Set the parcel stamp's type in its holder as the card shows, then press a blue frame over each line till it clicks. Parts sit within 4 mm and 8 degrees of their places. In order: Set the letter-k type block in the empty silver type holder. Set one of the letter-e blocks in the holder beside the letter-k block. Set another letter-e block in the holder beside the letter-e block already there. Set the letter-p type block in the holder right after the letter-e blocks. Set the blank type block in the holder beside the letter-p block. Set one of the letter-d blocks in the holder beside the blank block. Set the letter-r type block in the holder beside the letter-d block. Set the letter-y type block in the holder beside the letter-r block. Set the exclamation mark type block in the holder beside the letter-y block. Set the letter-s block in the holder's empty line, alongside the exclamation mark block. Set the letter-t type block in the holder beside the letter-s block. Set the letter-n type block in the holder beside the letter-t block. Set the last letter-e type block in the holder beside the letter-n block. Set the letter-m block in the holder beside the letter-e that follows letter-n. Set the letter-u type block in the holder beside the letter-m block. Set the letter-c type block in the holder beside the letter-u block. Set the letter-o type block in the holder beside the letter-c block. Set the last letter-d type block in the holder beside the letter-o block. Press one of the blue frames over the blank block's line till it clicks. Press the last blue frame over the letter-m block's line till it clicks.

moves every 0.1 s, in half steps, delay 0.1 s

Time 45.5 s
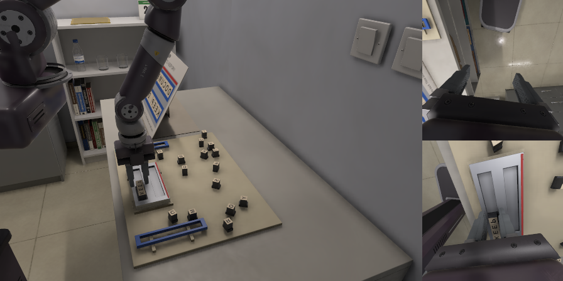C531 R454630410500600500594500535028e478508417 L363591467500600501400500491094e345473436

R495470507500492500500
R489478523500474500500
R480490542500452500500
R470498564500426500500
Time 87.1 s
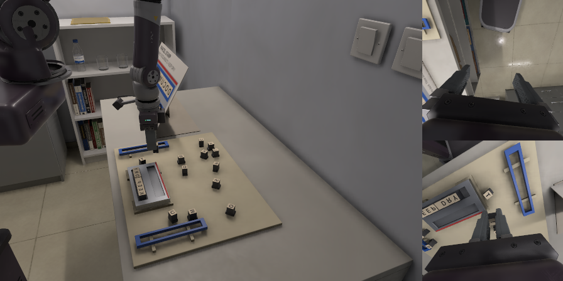C531 R456621441501600500502500600017e459495444 L363591467500600501400500491094e345473435

R469500465500590500500
R472500468500598500500
R474498468500598500500
R474496470500594500500
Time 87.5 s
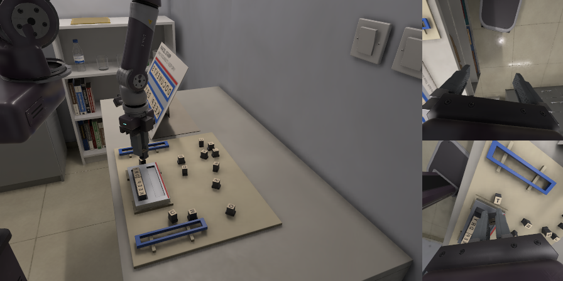C531 R451622435500600500560500580017e461496445 L363591467500600501400500491094e345474435

R477500474500576500500
R485506482500558500500
R490514488500534500500
R495520495500516500500
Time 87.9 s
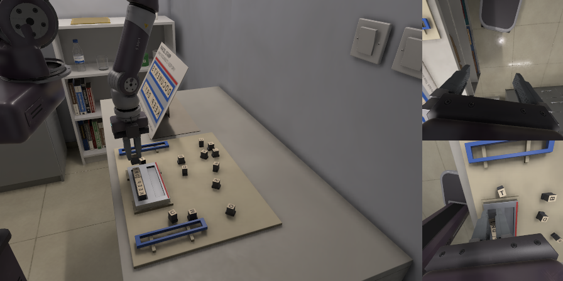C531 R447623430500600500593500537017e461500444 L363591467500600501400500491094e345473435

R498518498
R498512498
R498506498
hold
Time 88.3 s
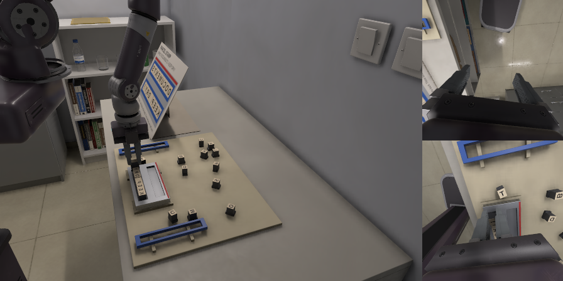C531 R447627430500600500594500535017e462503445 L363591467500600501400500491094e345473435

hold
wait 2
R501500496500502500500
R501502494
R501500492
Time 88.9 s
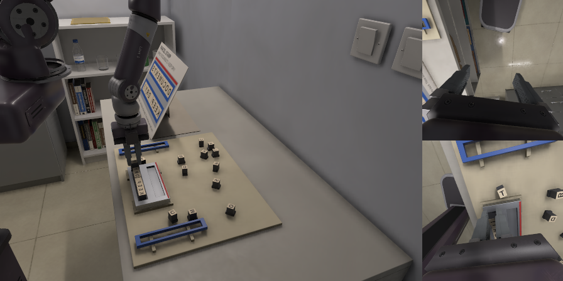C531 R447627430500600500594500534017e462504445 L363591467500600501400500491094e345473435

R501498492
R501498494
R499498492
R498498498
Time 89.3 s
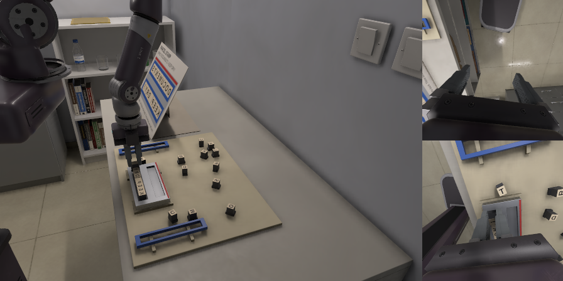C531 R447627429500600500594500534017e464504443 L363591467500600501400500491094e345473435

hold
hold
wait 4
R498500498
R498500500
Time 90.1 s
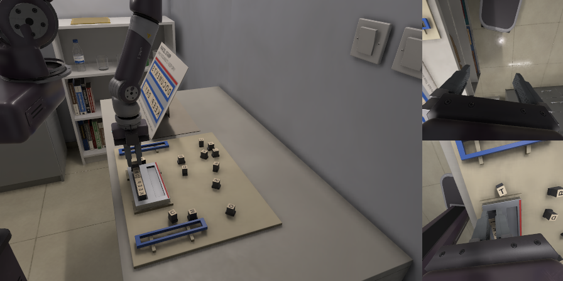C531 R447627429500600500594500534017e463504443 L363591467500600501400500491094e345473435

R498502500
R498506500
R498508500
R498508498
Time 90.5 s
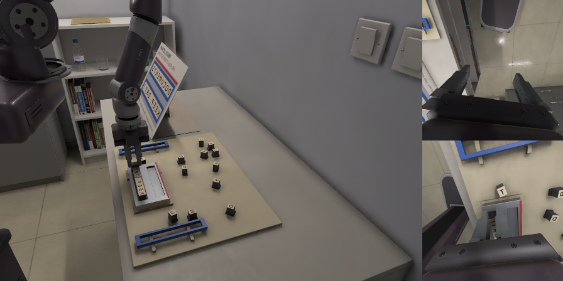C531 R447628429500600500594500534017e463505444 L363591467500600501400500491094e345473435

R498508498
R498508498
R498508498
R498508498
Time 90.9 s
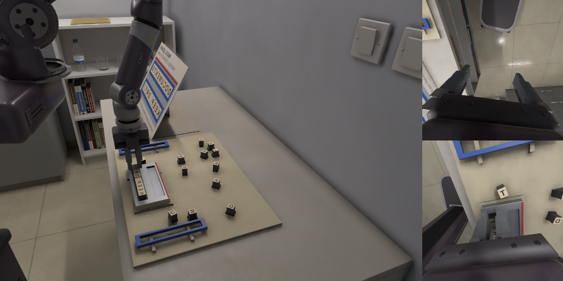C531 R447631429500600500594500534017e463508444 L363591467500600501400500491094e345473435

R498498498
hold
hold
hold
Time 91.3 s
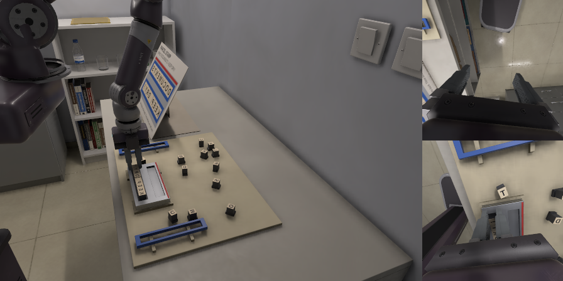C531 R447631429500600500594500534017e464508444 L363591467500600501400500491094e345474435

hold
hold
R498498500500500500511
hold
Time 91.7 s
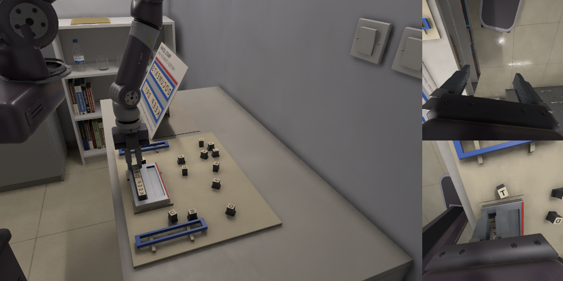C531 R447631429500600500594500534017e463508444 L363591467500600501400500491094e345473435

hold
hold
R498494498
R498488498
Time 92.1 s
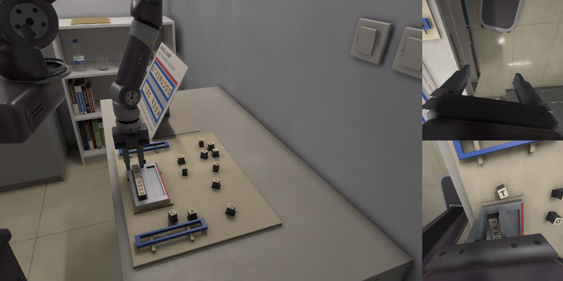C531 R447630430500600500594500534028e463508444 L363591467500600501400500491094e345473435

R500480498
R505472497500504500500
R517476494500512500500
R538486489500526500500
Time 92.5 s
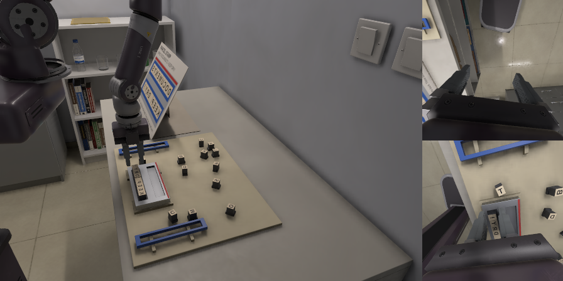C531 R449625429500600500595500530028e464502442 L363591467500600501400500491094e345473435

R565494485500540500500
R594498481500552500500
R610498478498554500500
R619498477498548500500
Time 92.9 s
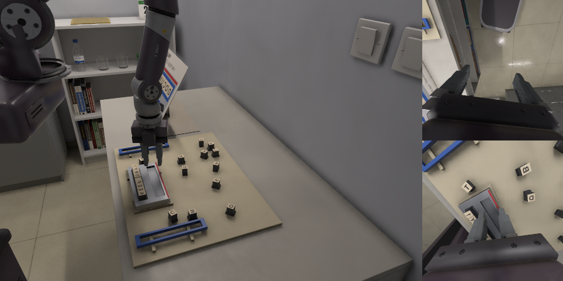C531 R465625426499600500600501500028e472499432 L363591467500600501400500491094e345473435

R623500475498540498500
R623500475498532498500
R616498479500524498500
R604500481500516498500
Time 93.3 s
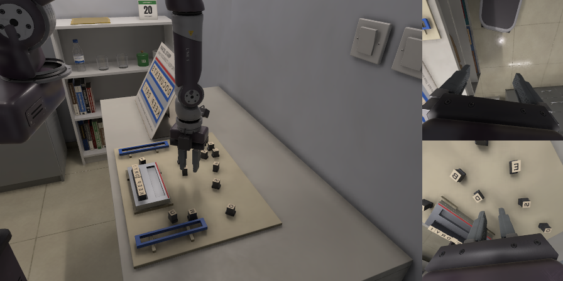C531 R492625421499600500596501472028e480499418 L363591467500600501400500491094e345473435

R585504482498512498500
R558510488498508498500
R531512492
R510510497
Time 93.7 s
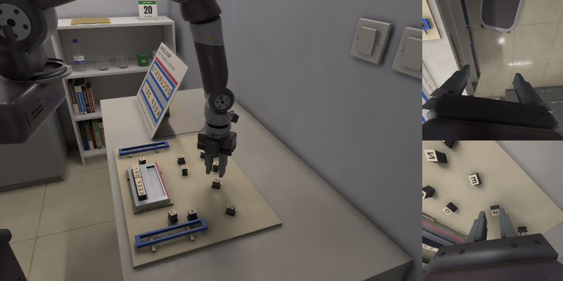C531 R509627417499600500593501464028e485503413 L363591467500600501400500491094e345473435

R502504500500500498500
hold
hold
R498504500
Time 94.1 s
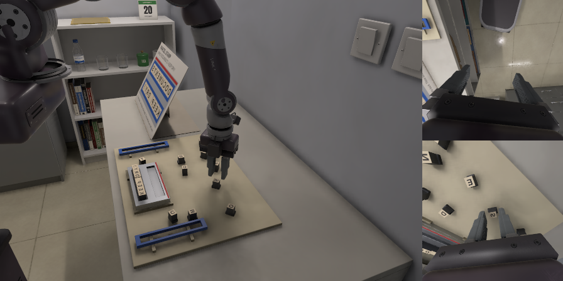C531 R510628417500600500593500464028e486505413 L363591467500600501400500491094e345473435

R496510499500498500500
R496518501
R498522502500498500500
R498520502
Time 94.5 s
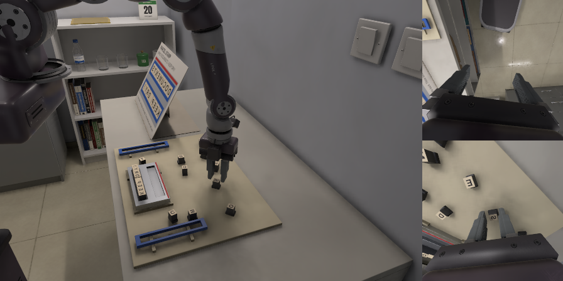C531 R509632418500600500594500465028e486509413 L363591467500600501400500491094e345473435

R498512500500498500484
hold
hold
hold
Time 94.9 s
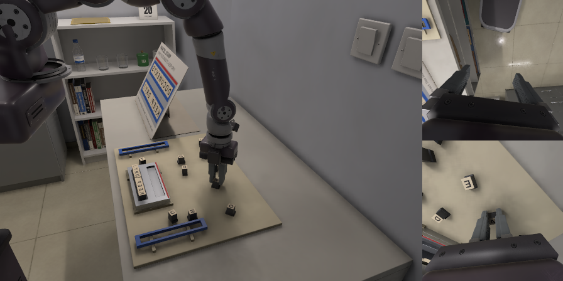C531 R509634418499600499594500466017e487511413 L363591467500600501400500491094e345473435

hold
R498488500
R498476500
R494460499
R488448500
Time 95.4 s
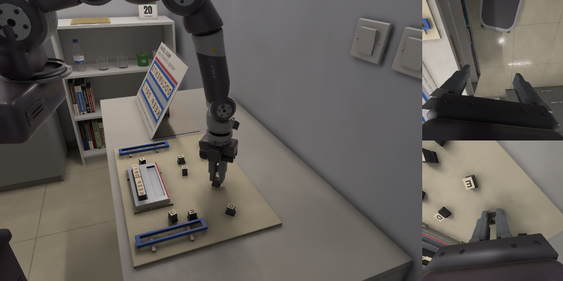C531 R509630418500600500594500466017e486506413 L363591467500600501400500491094e345473435

R469452506500496500500
R444468510500492500500
R417482516502490500500
R396494521502484502500
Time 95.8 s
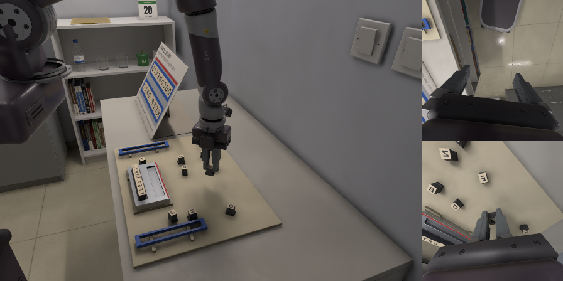C531 R503622419501600500595499469017e483498415 L363591467500600501400500491094e345473435

R394498519500476502500
R405498516500468502500
R430498512500454502500e485498532 Le502500498
R450498509502436500500
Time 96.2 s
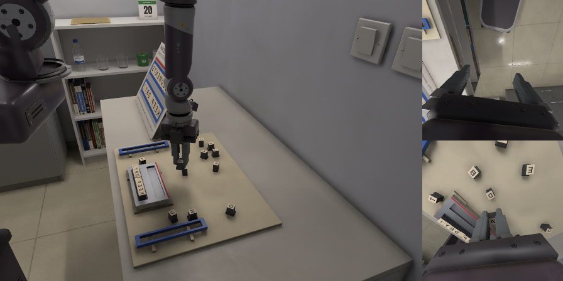C531 R481622424500600500599500486017e477495422 L363591467500600501400500491094e345473435

R467500505502418500500
R478500501500408502500
R484498502500402502500
R484498502502398500500
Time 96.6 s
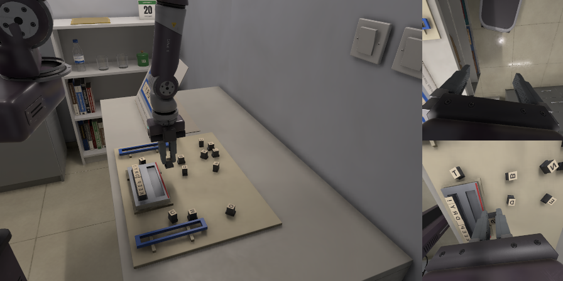C531 R473622426500600500590500544017e475495427 L363591467500600501400500491094e345474435

R482498501502398500500
R484498502502398500500
R484498502500396500500
R482498501500396500500
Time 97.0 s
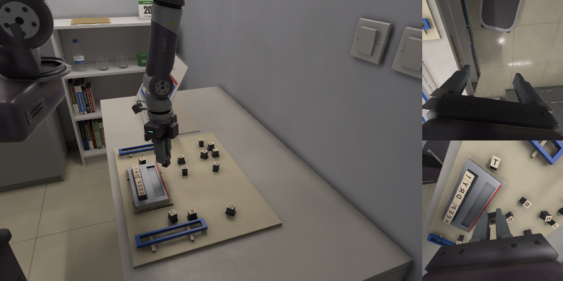C531 R470622426500600500532500595017e473495428 L363591467500600501400500491094e345473435

R484498502500398500500
R484498502500396500500
R482498501500396500500
R482498501502396500500
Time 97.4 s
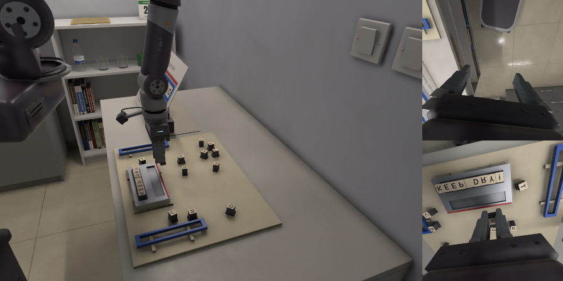C531 R466622427500600500445500584017e471495431 L363591467500600501400500491094e345473435

R484498502502396502500
R484498502500396500500
R484498502500400500500
R484498500500406500500
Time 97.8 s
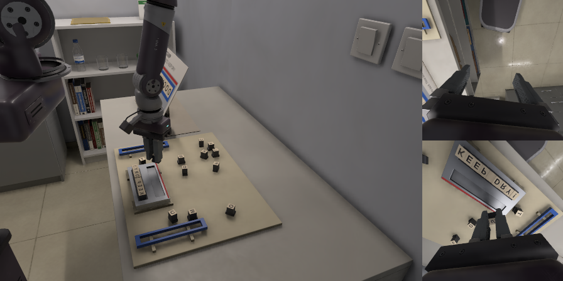C531 R463622428500600500404500530017e470495432 L363591467500600501400500491094e345473435

R486500500502424500500
R490504501502444500500
R494514499500466500500
R496522497500486500500
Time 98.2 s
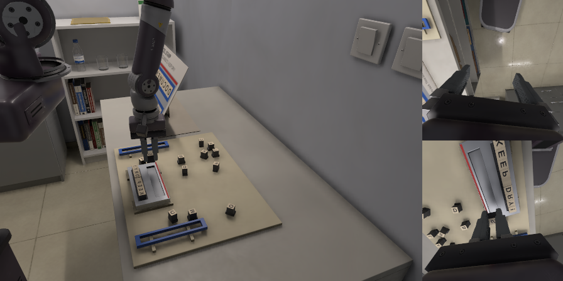C531 R460623428500600500405500469017e469498434 L363591467500600501400500491094e345473435

R496518497
R498512498
Re507508507
hold
